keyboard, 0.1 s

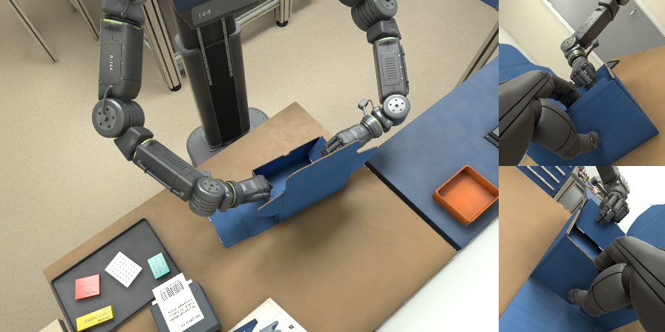R -23 905 406, 25 96 11, 87 -27 42, 0, tips 13 33 103, 14 43 105, 6 43 104, -9 36 47, -18 35 42. L 165 882 501, -51 80 -30, 70 60 40, 24, tips 12 -22 103, 21 -58 105, 6 -58 105, -9 -37 49, -18 -35 44. Base. Camera 938, -5 88 47, 100 6 0

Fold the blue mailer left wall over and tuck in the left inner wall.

L> x24 thumb 1 -11 -4 index 0 7 -1 middle 0 6 -2 ring -1 0 -2 little -1 0 -2
